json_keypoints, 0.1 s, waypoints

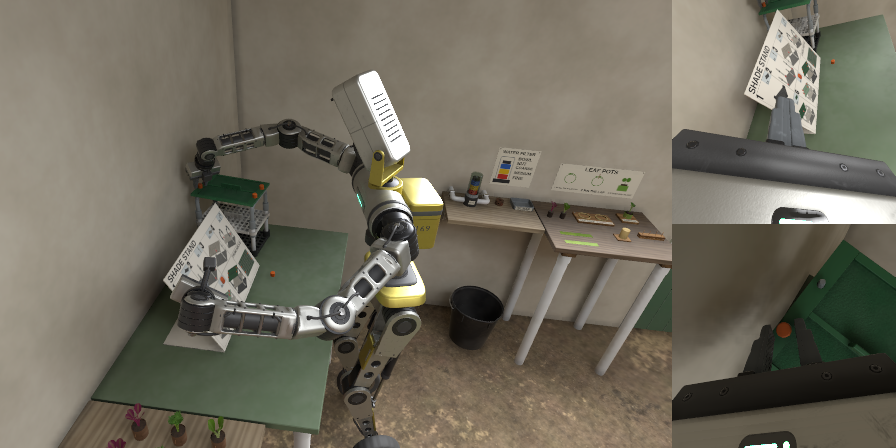R 631 -405 265, 24 -44 -87, -88 -47 0, 27. L 548 284 360, 7 -90 -43, -86 17 -49, 0. Base. Camera 399 1107 1073, -16 -82 -55, -99 15 6
{"right": {"points": [602.8, -352.3, 369.0, 651.9, -393.9, 265.1, 610.8, -415.9, 264.9]}, "left": {"points": [539.9, 391.8, 412.0, 539.7, 285.5, 355.5, 556.8, 282.2, 365.2]}, "base": [0.0, 0.0, 0.000]}

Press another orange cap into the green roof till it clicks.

{"right": {"points": [602.4, -352.1, 369.4, 651.8, -393.9, 265.7, 610.8, -416.0, 265.5]}, "base": [-0.5, 0.0, 0.000]}
